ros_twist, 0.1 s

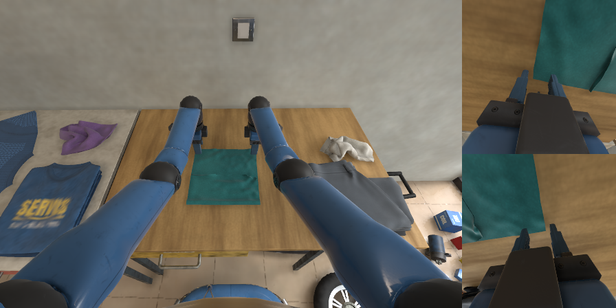R 696 -101 832, -1 0 -100, 100 -1 -1, 44. L 698 142 833, 0 0 -100, -100 0 0, 44. Base. Head 0 52. Camera 106 0 1532, 62 0 -78, 0 -100 0

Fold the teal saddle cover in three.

right_twist: {linear: {x: 0.000, y: 0.005, z: -0.038}, angular: {x: 0.00, y: 0.00, z: 0.00}}
right_gripper: {position: 0.044}
left_twist: {linear: {x: 0.001, y: -0.001, z: -0.039}, angular: {x: 0.00, y: 0.00, z: 0.00}}
left_gripper: {position: 0.044}
cmd_vel: {linear: {x: 0.000, y: 0.000}, angular: {z: 0.00}}
head: {pan: 0.00, tilt: 0.00}
